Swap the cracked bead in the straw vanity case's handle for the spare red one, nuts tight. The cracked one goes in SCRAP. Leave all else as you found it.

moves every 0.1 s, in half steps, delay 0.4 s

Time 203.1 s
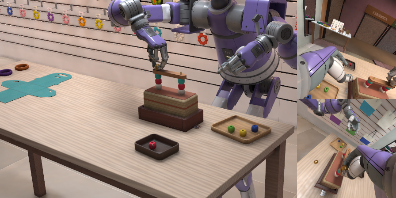C521 R502629676500600501568501426016t515532624i523562625m506563625r490540563e467600760 L556623641422557525531500595022t515479624i515427625m506457574r490460566e651647680

R502500499500608500500e533454459
R502500499500616500500
R502500499500614500500r500501498e558460429
R502500499501614502500
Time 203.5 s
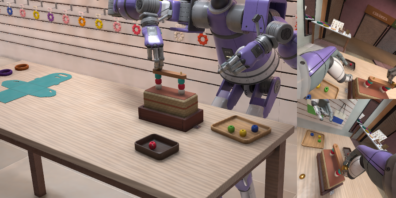C521 R502629676500600500493500400016t515532624i523562625m506563625r490541559e467588764 L556623641422557525531500595022t515479624i515427625m506457574r490460566e651647680

R502500499501610502500t501512496m499494497r500501499
R502500499501580502500t501505498i500497499m500497499e553494445
R500500500503540501500t500499500i500501500m501500500r500499501
R501500502502494499500m500501500
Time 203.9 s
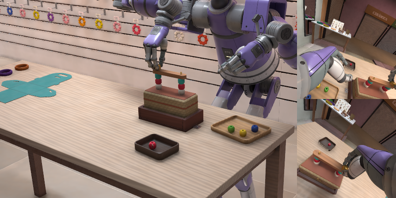C521 R503629676501600500422500437016t515532624i523562625m507563625r490542556e479580751 L556623641422557525530500595022t515479624i515427625m506457574r490460566e651646680

R501500502502458499500t500499500i500502500m500502500
R501500502500426500500t500498500i500502500m500502500e454500552
R500500500500402500500t500496500i500504500m500504500
R499498503500390500500i500503500
